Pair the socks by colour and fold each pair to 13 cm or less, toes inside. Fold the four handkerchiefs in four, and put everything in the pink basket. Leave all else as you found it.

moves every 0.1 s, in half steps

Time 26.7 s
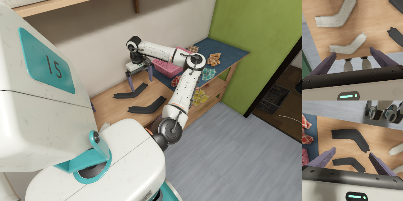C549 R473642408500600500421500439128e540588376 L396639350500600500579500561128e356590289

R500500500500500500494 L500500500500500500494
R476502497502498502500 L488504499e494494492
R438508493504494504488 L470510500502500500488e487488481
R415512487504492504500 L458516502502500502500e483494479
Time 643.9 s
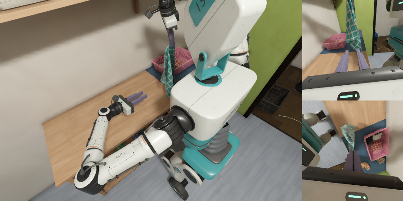C549 R521590428517596521487481597002e584539419 L477648395570521568569500428028e439624275

R506500494500528500500 L508496508500496500500
R506500494500528500500 L509494511
R506500492500526500500e494502504 L510494509500498500500
R506500492500526500500e496504506 L510494509500498500500
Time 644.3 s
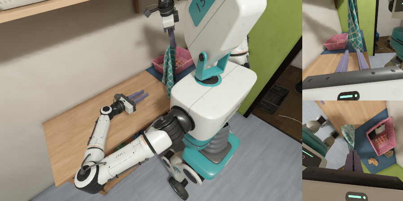C549 R523590427521596517508481598002e583539418 L479647397569521570571500430028e439624276

R506500494500528500500 L510496509500498500500
R506500494500528500500 L508496508500496500500
R506500494500526500500 L508496506
R506500494500526500500e498502504 L508496506500498500500
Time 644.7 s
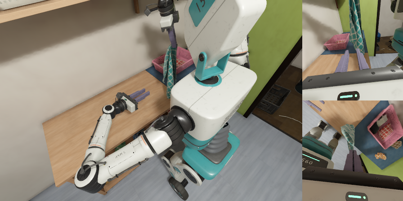C549 R524590425524596512528481594002e582539418 L481646399567521571572500431028e439624276

R504500496500528500500e495506514 L508496506500498500500
R504500496500528500500 L506496506500498500500
R504500496500526500500 L504498506500496500500
R504500496500524500500 L506498504
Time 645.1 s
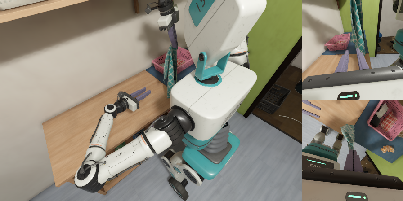C549 R525590424526596507547481586002e581540419 L482645400566521572574500433028e438624277

R502500498500516500500
hold
hold
hold
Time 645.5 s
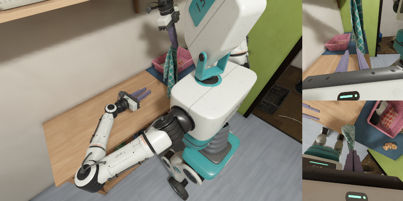C549 R525590424526596506551481584002e581540419 L482645400566521572574500433028e438624277

hold
hold
hold
hold
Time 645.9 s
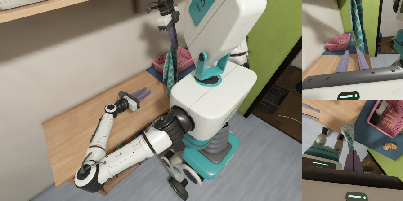C549 R525590424526596506551481584002e581540419 L482645400566521572574500433028e438624277

hold
hold
hold
hold
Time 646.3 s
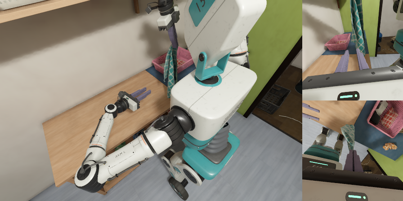C549 R525590424526596506551481584002e581540419 L482645400566521572574500433028e438624277

hold
hold
hold
hold
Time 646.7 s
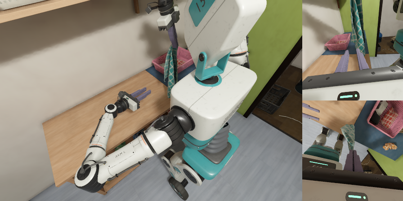C549 R525590424526596506551481584002e581540419 L482645400566521572574500433028e438624277

hold
hold
hold
hold
Le504514498
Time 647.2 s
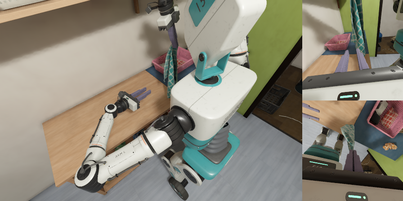C549 R525590424526596506551481584002e581540419 L482645400566521572574500433028e438624277

Le508528498
Le508530498
Le508530500
Le510532501
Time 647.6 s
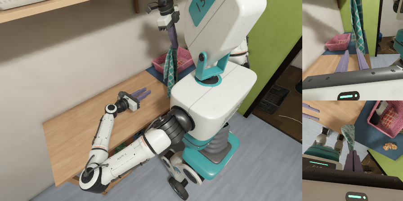C549 R525590424526596506551481584002e581540419 L482645400566521572574500433028e440630276

Le512536501
Le514540503
Le514540505
Le516542507
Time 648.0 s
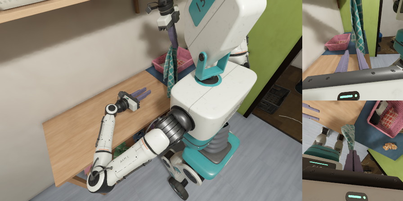C549 R525590424526596506551481584002e581539419 L482645400566521572574500433028e443639277

L514496505500496500500e518540505
L536490510500490500500e510518499
L551484515500486500500
L553484519500484500500
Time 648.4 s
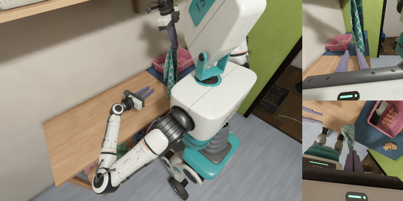C549 R525590424526596506551481584002e581540419 L489643402561521576578500438028e445643277

L549488521500484500500
L545492520500484500500
L541492520500484500500
L539494522500484498500
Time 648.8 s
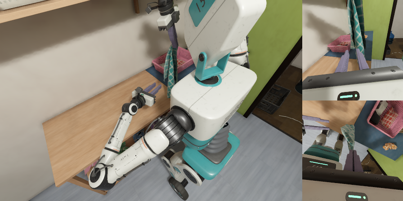C549 R525590424526596506551481584002e581540419 L499641407551521583585500448028e442640280

L533496526500488498500
L529500526
L525502527
L522504529
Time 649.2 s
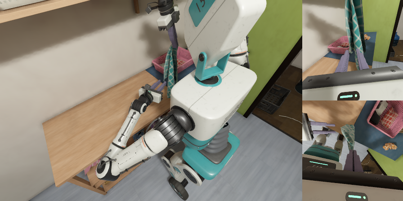C549 R525590424526596506551481584002e581540419 L506640413547520586588500452028e443650290

L518506531
L514508531
L510510533
L508514534
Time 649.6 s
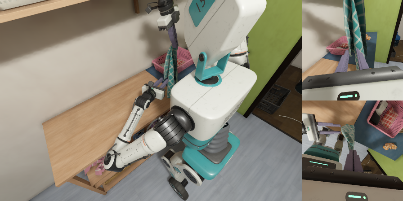C549 R525590424526596506551481584002e581540419 L510642420547521586588500452028e446657300

L504512528
hold
hold
hold
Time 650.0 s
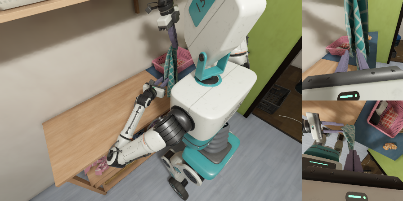C549 R525590424526596506551481584002e581540419 L510644423547521586588500452028e447659304

L500500500
hold
hold
hold
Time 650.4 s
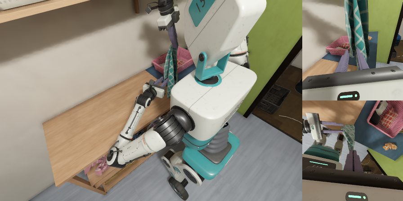C549 R525590424526596506551481584002e581540419 L510644423547521586588500452028e447659304

hold
hold
hold
hold
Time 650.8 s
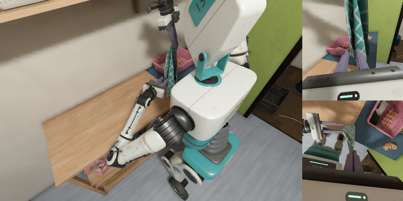C549 R525590424526596506551481584002e581540419 L510644423547521586588500452028e447659304

hold
hold
hold
hold
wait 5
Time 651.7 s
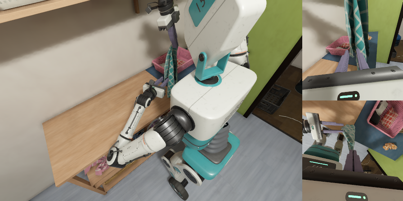C549 R525590424526596506551481584002e581540419 L510644423547521586588500452028e447659304

L500500502500498500493
L500500502500498500485
L502500502
hold
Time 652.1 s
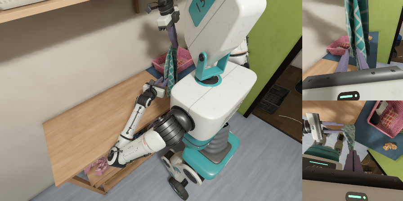C549 R525590424526596506551481584002e581540419 L510644424546521586588500453022e447660304

hold
L500500500500500500487
hold
hold
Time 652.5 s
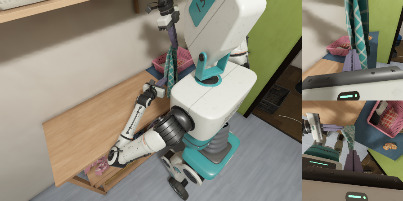C549 R525590424526596506551481584002e581540419 L510644424546521586588500453002e448660304

hold
hold
hold
hold
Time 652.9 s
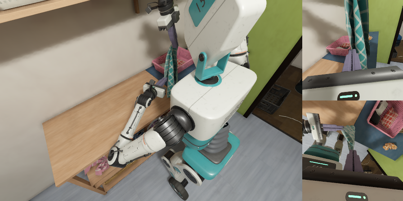C549 R525590424526596506551481584002e581540419 L510644424546521586588500453002e448660304

hold
hold
hold
R498504500498490502500 L487498483496506504500
R496508498496480504500 L472494466490512507500
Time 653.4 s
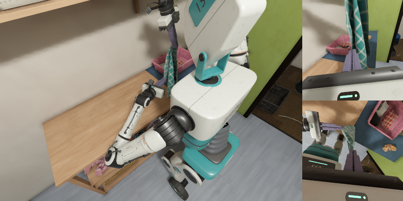C549 R525591424525597506546482587002e582540419 L508643421548524584587500451002e446657303

R496512496496478506500 L464492458488514507500
R494512496496476506500 L464490458488514507500
R492514494496474506500 L460488458485514511500
R488516491496474506500 L456486456481514515500
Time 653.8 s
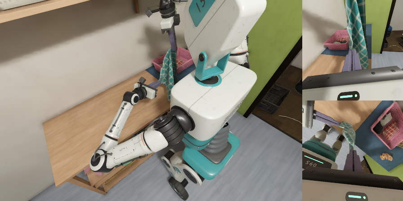C549 R524594423520598507530487595002e584541422 L500641412554536576581501442002e438642295

R487518489494472506500 L454482453479512517500
R483518487494472506500 L454480453477512517500
R481520485494472506500e498502506 L451478451477512517500
R479522485496472506500 L449476451479512517500
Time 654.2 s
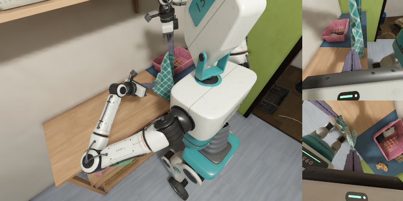C549 R520598420514599507509492599002e584542425 L489636401554555564576501435002e434631292

R479522483496472506500 L451476451479512517500
R479522483494472506500 L452476453477510517500
R479522483494474508500 L450476453477510519500
R479522483494474508500 L450476453479508521500
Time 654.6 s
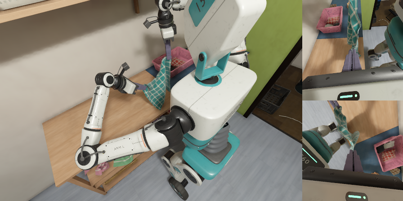C549 R515603416508600505489496599002e583543428 L478630390550571550570501429002e432624294

R477522481496472506500 L452476455479508523500
R475524481496472506500 L452474455479508523500
R475526479496472506500 L450474457479508523500
R475524481494472506500 L454476457479508521500e493462524
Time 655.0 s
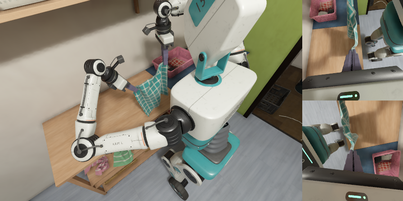C549 R510608412503600503468498595002e580546430 L467624381539585535566501425002e430616300

R477520481494472506500e487508509 L458478462479508521500e495454520
R479518483494474506500 L462480466481506523500e499454518
R481516485496480506500 L468482470483504521500e500456506
R483516487498486504500 L469486472487502515500e502464500
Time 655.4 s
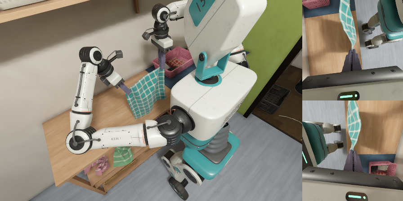C549 R505612408499600500452500588002e577548432 L459620373526594521563500422002e430606303

R483512487498488504500 L471486476489502513500e502468494
R485512485498488502500 L473488477489502515500e507456490
R487512487498488502500 L477488479487500515500e509450484
R487512489498488504500 L479488481489500513500e511450485
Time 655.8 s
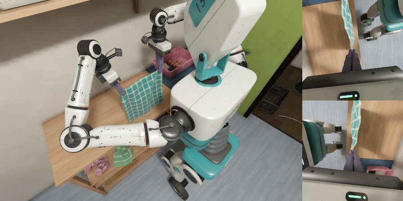C549 R502615405497600498444500583002e574549433 L453617368516598512562500421002e431597301

R489508489498488504500 L481490485489502513500e511454487
R490508491498490502500 L485494487489502513500e510460493
R494504496498494502500 L492498492493500510500e508474496
L498500498
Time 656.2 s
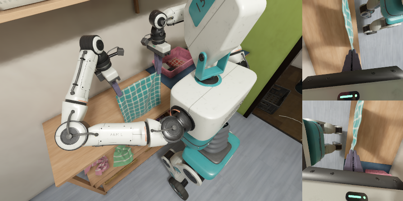C549 R500616404496600496439500579002e573550434 L451616366508599506561500421002e433589299

hold
hold
hold
hold
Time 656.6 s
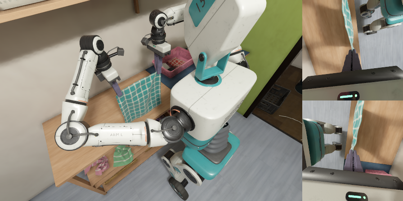C549 R500616404495600496439500579002e573550434 L451616366508599507562500421002e433589299

hold
hold
hold
hold
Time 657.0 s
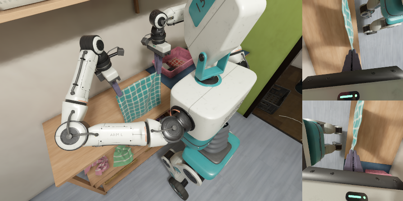C549 R500616404495600496439500579002e573550434 L451616366508599507562500421002e433589299

hold
hold
hold
hold
R494510504502498498500 L492510504e502494496
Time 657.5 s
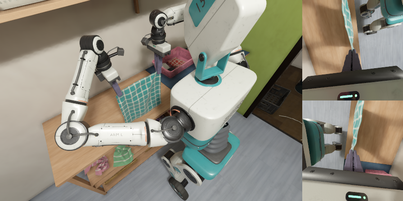C549 R500616404495600496439500579002e573550434 L451616366508599507562500421002e433589299

R487522509 L484520507498500502500e502492494
R481526513 L479524511e502494496
R481524515 L481524515498500502500e502494498
R483524519 L481522515498500504500e502494504
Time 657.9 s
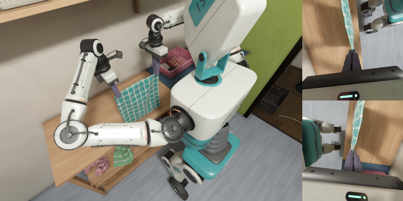C549 R497621407497600497438500579002e569552434 L447621368507600505562499421002e434587298

R483522521502500498500 L481522519
R481522523502500500500 L479522523502500502500
R479522525 L479524525502500502500
R478522529504500502500 L478522529502500502500
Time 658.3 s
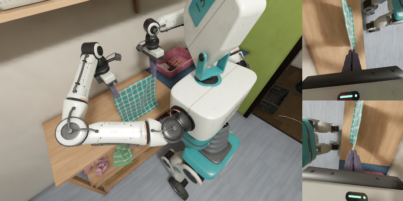C549 R492626412497600498439499579002e566555436 L443626373505600505562501421002e433588300

R476522531504500502500 L476520533504500504500
R474522533 L474522533
R474524535502500502500 L472524533504500502500
R472528537506500504500 L472528535504500504500
